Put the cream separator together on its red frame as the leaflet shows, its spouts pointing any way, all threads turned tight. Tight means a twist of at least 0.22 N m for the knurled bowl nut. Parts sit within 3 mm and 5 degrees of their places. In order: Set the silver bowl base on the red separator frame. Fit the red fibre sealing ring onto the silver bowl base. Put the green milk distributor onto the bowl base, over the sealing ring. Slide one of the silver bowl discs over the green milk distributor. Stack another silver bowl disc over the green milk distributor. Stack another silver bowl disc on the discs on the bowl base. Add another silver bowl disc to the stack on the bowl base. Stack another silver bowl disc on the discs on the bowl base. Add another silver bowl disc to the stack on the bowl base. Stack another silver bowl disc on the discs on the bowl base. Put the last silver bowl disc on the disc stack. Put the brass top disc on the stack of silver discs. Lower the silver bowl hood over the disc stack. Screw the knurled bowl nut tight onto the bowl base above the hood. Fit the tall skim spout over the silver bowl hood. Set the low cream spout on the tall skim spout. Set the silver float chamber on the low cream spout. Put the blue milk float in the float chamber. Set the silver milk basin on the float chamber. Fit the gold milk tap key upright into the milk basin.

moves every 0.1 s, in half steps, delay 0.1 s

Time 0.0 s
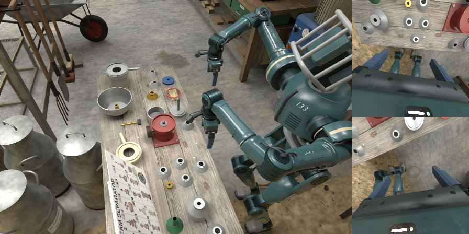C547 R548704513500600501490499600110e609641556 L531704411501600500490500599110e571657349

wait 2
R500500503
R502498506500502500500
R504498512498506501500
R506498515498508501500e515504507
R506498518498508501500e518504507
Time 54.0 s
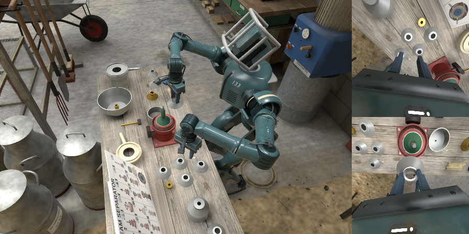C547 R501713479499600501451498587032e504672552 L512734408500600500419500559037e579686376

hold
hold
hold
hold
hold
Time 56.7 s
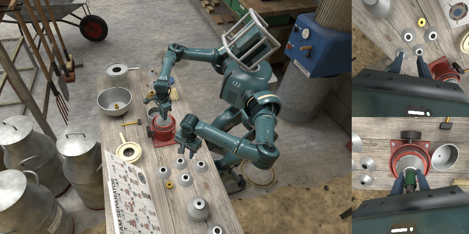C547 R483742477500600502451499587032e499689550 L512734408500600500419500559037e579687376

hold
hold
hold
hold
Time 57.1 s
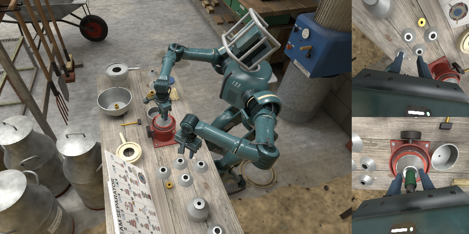C547 R483742477500600502451499587045e499688550 L512734408500600500419500559037e579687376

hold
R500480500 L496514511500504500524
R500456500 L492532523500510500500e486498505
R500426500 L487554537500518500500
R499408506500502500515 L483568547500524500500
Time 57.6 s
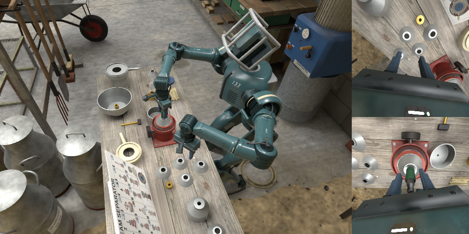C547 R483733477500600502451499587045e500684549 L510740412500600500424500565055e576687377

R494402529500508500500e514448519 L480584560500528500500
R488414558500516500500 L478590564501528502500
R482448590500526500500 L482586556501526502500
R480488611500534500500 L485576541500520500500
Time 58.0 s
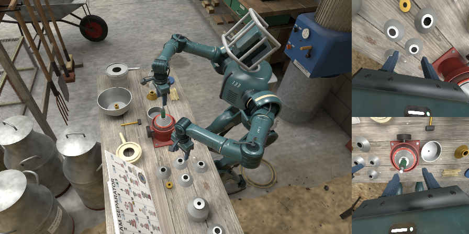C547 R482717486500600501459499591060e502676554 L506757424500600500437500578061e568691380

R481520619500534500500 L491558522500510500500
R484538616500528500500 L496540508
R485552611500524500500e516528603 L500520500
R485560608502520499500e523528595
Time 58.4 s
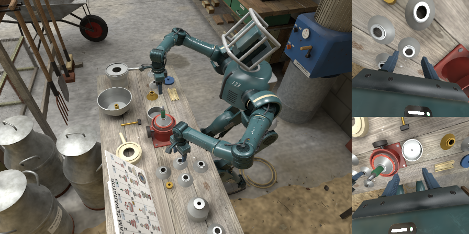C547 R477723514499600501483499599060e504680582 L505768428500600500442500582061e562696382

R485564608502518499500
R487564607499520498500 L500500500
R486564605500520500500
R487562607500520500500
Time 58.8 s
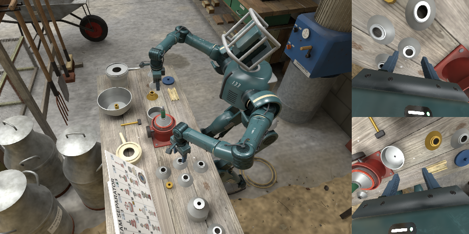C547 R474735534500600500496500600060e509686597 L505768428500600500442500582061e562696382

R487562607500520500500
R485562608500520500500
R484562606500522500500
R482560607500526500500e547520547
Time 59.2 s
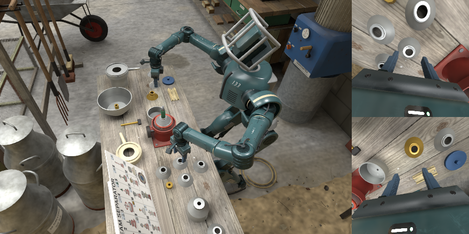C547 R470750560500600500513500599060e521697615 L505768428500600500442500582061e562696382

R481560609501526502500 Le500494500
R481556606501526502500
R482554597500526500500
R484548586500524500500
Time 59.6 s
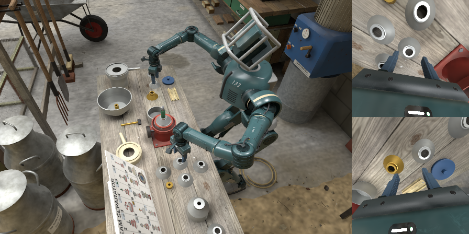C547 R466763582500600500533500595060e529700622 L505768428500600500442500582061e562695382

R488534564501518502500
R492520543501512502500
R495510521
hold
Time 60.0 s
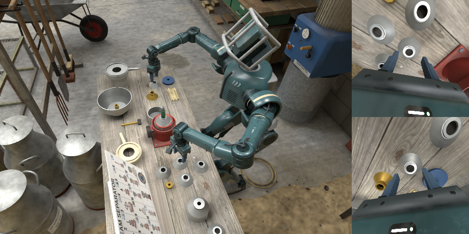C547 R464768592500600500542500591060e532702624 L505768428500600500442500582061e562695382

hold
hold
hold
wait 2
L503514500
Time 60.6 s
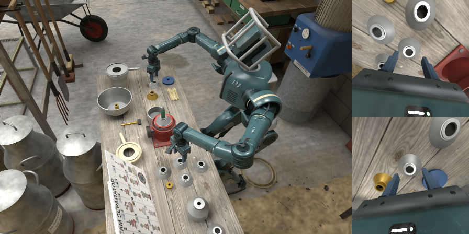C547 R464768592500600500541500591060e531702624 L505768428500600500442500582061e562695382

L507528500498502501490
L506538498
L504538499500500500500
L501532502
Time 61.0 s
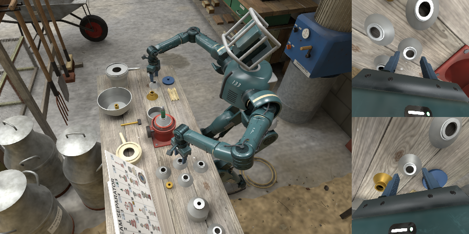C547 R464768592500600500541500591060e531702624 L506773428500600500443500582051e562697382

L500522500
L499512498
L500504500
hold
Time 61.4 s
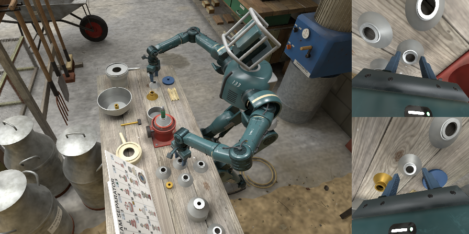C547 R464768592500600500541500591060e531702624 L506778428500600500443500582051e561700382

L500498500500500500473
hold
L500500500
hold
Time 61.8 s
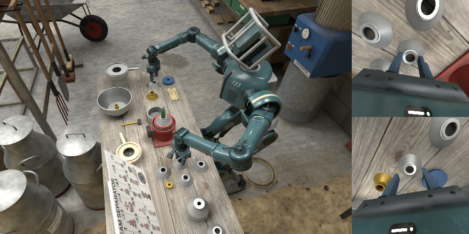C547 R464768592500600500541500591060e531702624 L506778428500600500443500582034e561700382

hold
hold
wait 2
L500484500
L500462503
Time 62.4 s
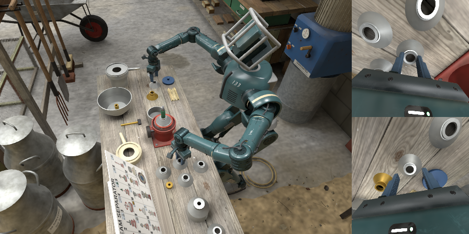C547 R464768592500600500541500591060e531702624 L506777428500600500443500582033e562699382

L495440516500502500500
L488424531e487464512
L483412547500504500500e473456525
L478408558500506500500e467456532
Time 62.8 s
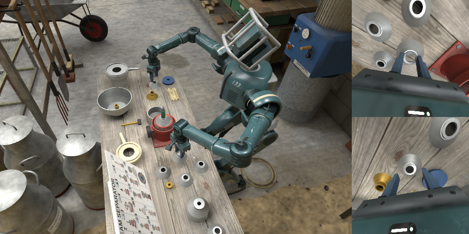C547 R464768592500600500541500591060e531702624 L504762434500600500444500583033e559692385

L478408564500506500500e463454540
L478408564502504499500
L478406564502504499500
L476408562500506500500
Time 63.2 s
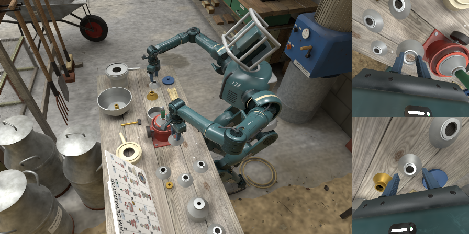C547 R464768592500600500541500591060e531702624 L499744446500600500447500585033e553685391

L476408562500506500500
L478410561500506500500
L480418557
L481430549500504500500e481464551
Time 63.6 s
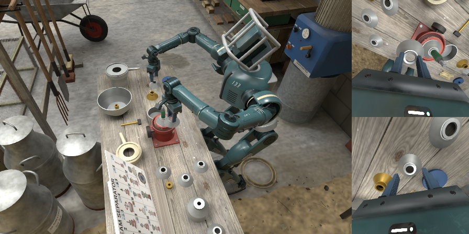C547 R464768592500600500541500591060e531702624 L493722460500600500450500587033e545674405

L486448535e490472537
L491468522e493482525
L496486511
hold
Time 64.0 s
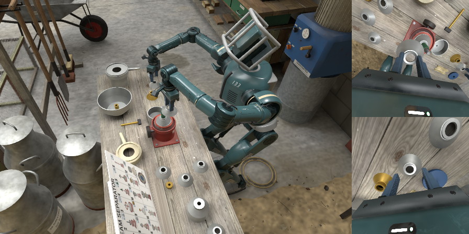C547 R464768592500600500541500591060e531702624 L491714466500600500452500587033e543670412

L500500500
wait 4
L489502516
L475504533
L464514549
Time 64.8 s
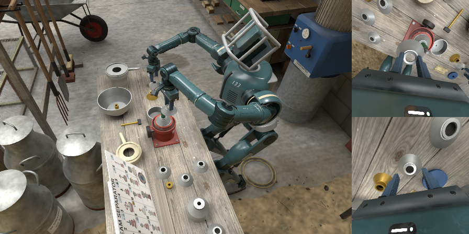C547 R464768592500600500541500591060e531702624 L490715468500600500451500587033e540670416

L462528553
L473548537
L487564517
L497562502
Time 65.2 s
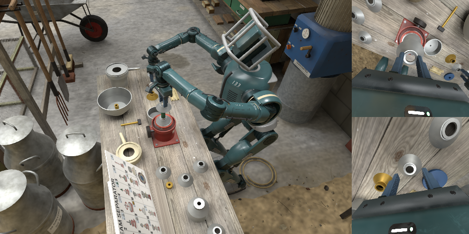C547 R464768592500600500541500591060e531702624 L483722477500600500452500587033e535675423

L500552500
L499544498
L500542500
L500546500
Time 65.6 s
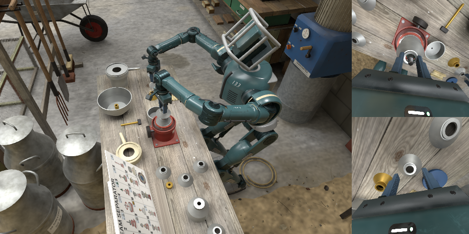C547 R464768592500600500541500591060e531702624 L483732477500600500452500587033e534679421

L500552500e496516498
L500544500
L498528501
L500514500
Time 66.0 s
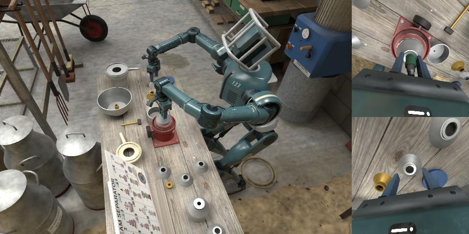C547 R464768592500600500541500591060e531702624 L483743477500600500452500587033e533683421

hold
hold
L500500500500500500513
hold
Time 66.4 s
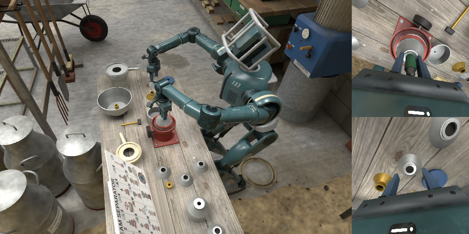C547 R464768592500600500541500591060e532702624 L483744477500600500452500587033e533683421

hold
hold
hold
hold
R500512500 L500480500
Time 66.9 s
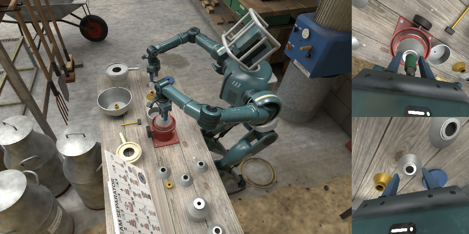C547 R464768592500600500541500591060e532702624 L483744477500600500452500587046e533683421

R500524500500502500490 L500456500
R499530498 L500424500
R499530498 L505402496
R500526500 L526398481
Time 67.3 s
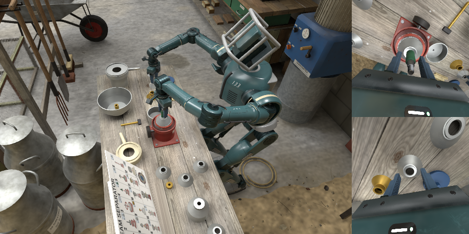C547 R464772592500600500542500591050e531703624 L483735477500600500452500587046e534679421

R500520500500500500473 L550412463
L573446441
L590480426e564484408
R500500500 L598504420e574496401
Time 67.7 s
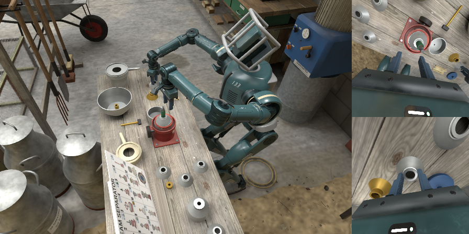C547 R463776592500600500542500591035e530704623 L495717467499600500452499588046e545670407

L601514421
L599526422
L596534422
L595544423
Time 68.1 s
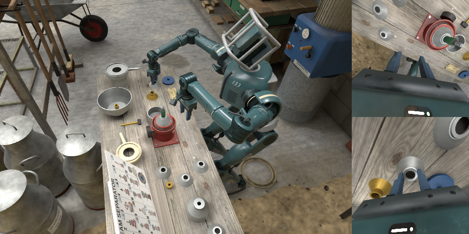C547 R463776592500600500542500591035e530704623 L516720451499600500452499587046e563675388

L593550427e597542433
L584552433
L573546441
L557534456
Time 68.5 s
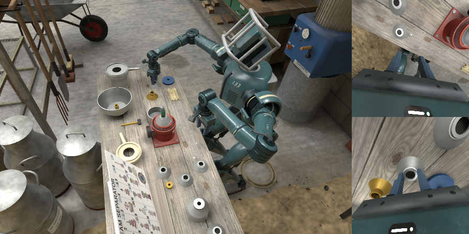C547 R463776592500600500542500591035e530704623 L533729437499600501452499587046e579682378

L537522470
L518512487
L505504496
hold
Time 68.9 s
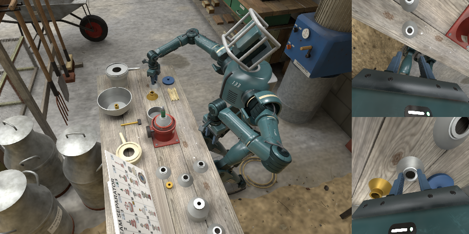C547 R463776592500600500542500591035e530704623 L542734431500600501452499588046e590688373

hold
R502480499
R502458493
R504446472
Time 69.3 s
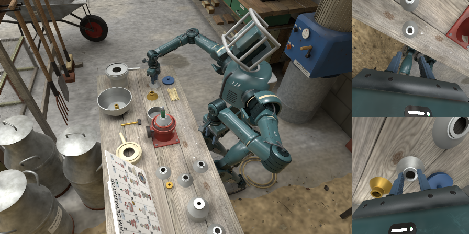C547 R464774592500600500542500591035e530704623 L542734431500600500452500588046e590688373

R508446447499502498500
R512444419
R515442399500504497500e469476475
R518440393e461472467
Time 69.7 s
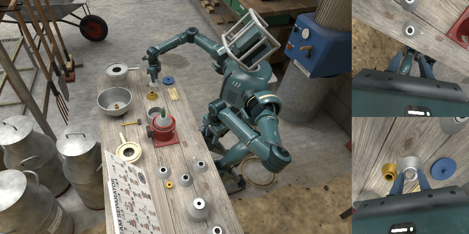C547 R466760576500600500544500590035e527700620 L542734431500600500452500587046e590688373

R518440390500504500500e461472464
R518440390e458470456
R518440390500502500500
R518440390499504498500
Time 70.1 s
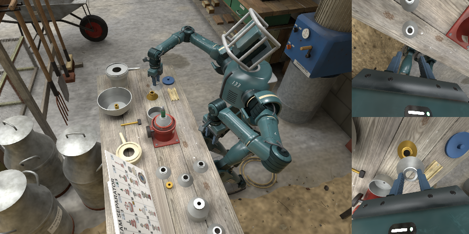C547 R471747552500600501546500589035e518693611 L542734431500600500452500587046e590688373

R518440390499504498500
R518438390
R518440390500502500500
R518440390500504500500e467456415
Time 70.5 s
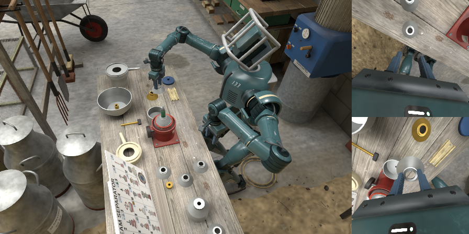C547 R475734528501600501548499588035e508687595 L542734431500600500452500587046e590688373

R518440390498504501500
R518440390498504501500
R518440393500504500500
R515444399
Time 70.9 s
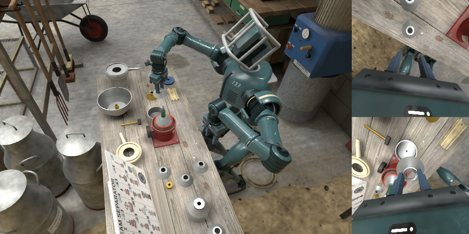C547 R479723508500600500550500586035e504680580 L542734431500600500452500587046e590688373

R513452410500502500500
R510464433498502501500
R508476457
R503488480
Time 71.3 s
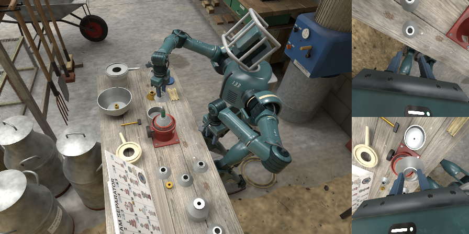C547 R482713491500600500552499586035e503674562 L542734431500600500452500587046e590688373

hold
hold
hold
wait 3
R501502482
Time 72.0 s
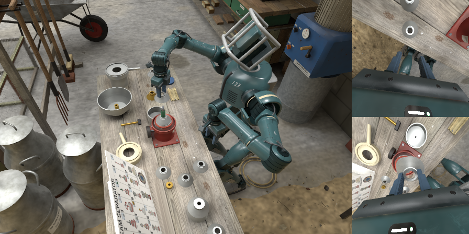C547 R482712489500600500552500586035e504673559 L542734431500600500452500587046e590688373

R504506462
R508518447
R507532445e502506452
R503552463
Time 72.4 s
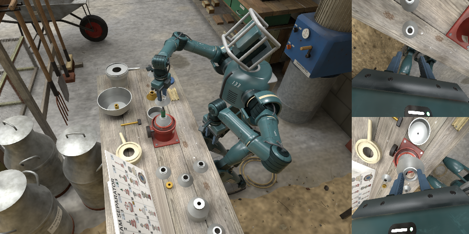C547 R483715481501600500551499586035e504674550 L542734431500600500452500587046e590688373

R502564486
R500560500
R498550501
R500542500
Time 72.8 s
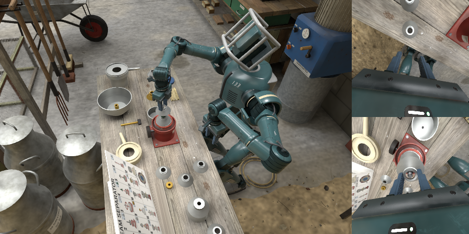C547 R483726477500600500552500586035e502678550 L542734431500600500452500588046e590688373

R500538500
R500542500
R500546500
R500540500
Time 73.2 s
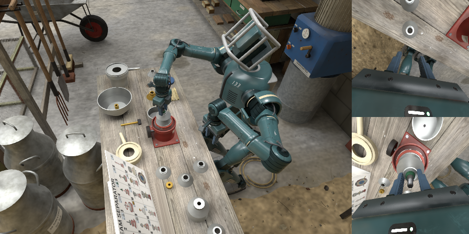C547 R483736477500600500552500586035e500684551 L542734431500600500452500587046e590688373

R501526502
R501512502
R500504500
hold
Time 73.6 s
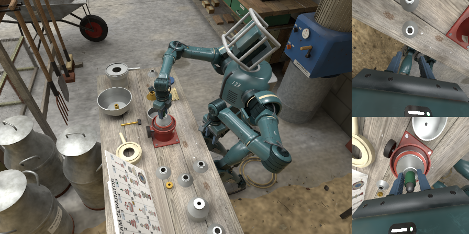C547 R483741477500600500552500586035e500685551 L542734431500600500452500587046e590688373

hold
hold
R500502500500500500513
hold
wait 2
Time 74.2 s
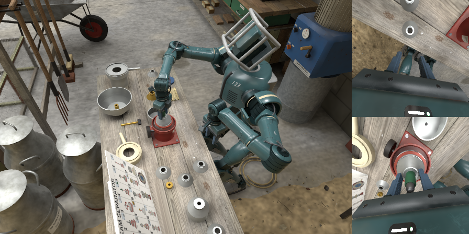C547 R483741477500600500552500586048e500686551 L542734431500600500452500587046e590688373

hold
hold
R500478500 L484510495500496500514
R500454500 L464520489500490500500
R500424500 L443534483500482500500
